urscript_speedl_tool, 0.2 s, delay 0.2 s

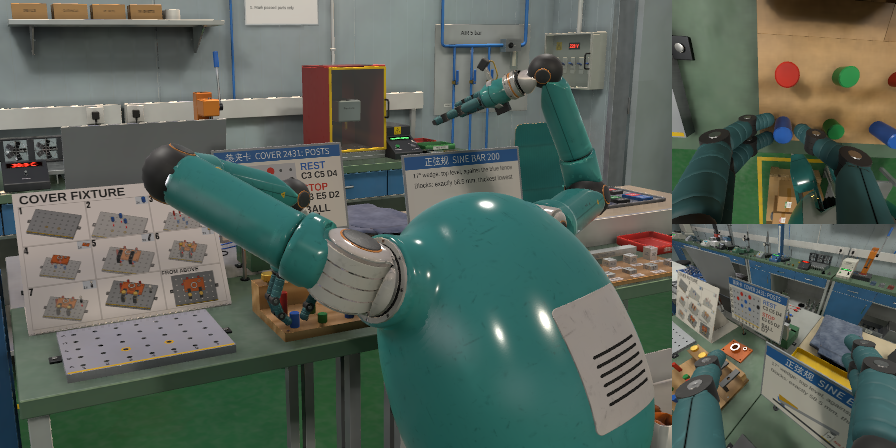R 264 144 1712, -77 42 49, 49 -11 86, 126, tips 0 -75 146, 12 74 147, -12 74 147. L -88 503 1377, 0 100 0, 91 0 42, 21, tips 0 20 145, 12 -19 147, -12 -19 147. Base. Camera 547, 0 23 97, 100 1 0

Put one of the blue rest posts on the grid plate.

speedl(in_tool([0.000, 0.000, 0.000, 0.00, 0.00, 0.00]), a=5) # right
rq_move(0) # right
set_thumb([0.000, 0.000, 0.000]) # right
set_index([0.000, 0.000, 0.000]) # right
set_middle([0.000, 0.000, 0.000]) # right
speedl(in_tool([0.000, 0.000, 0.000, 0.00, 0.00, 0.00]), a=5) # left
rq_move(230) # left
set_thumb([0.000, -0.006, -0.005]) # left
set_index([0.000, 0.002, -0.005]) # left
set_middle([0.000, 0.002, -0.005]) # left
set_base([0.000, 0.000, 0.00])
